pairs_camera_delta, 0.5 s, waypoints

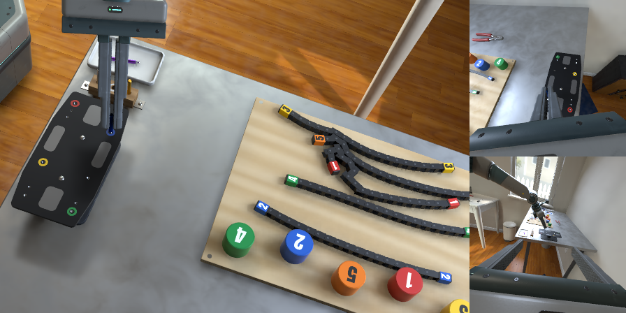R -570 -330 796, 79 58 18, -35 68 -65, 128. L -168 -53 905, -10 92 38, -98 -3 -20, 5. Camera 839, 19 -52 -83

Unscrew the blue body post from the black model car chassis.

R: position x=+0 y=+0 z=+0 | L: position x=+0 y=+0 z=+0 rotation rx=+4.8 ry=-13.9 rz=-21.5 grip=-5
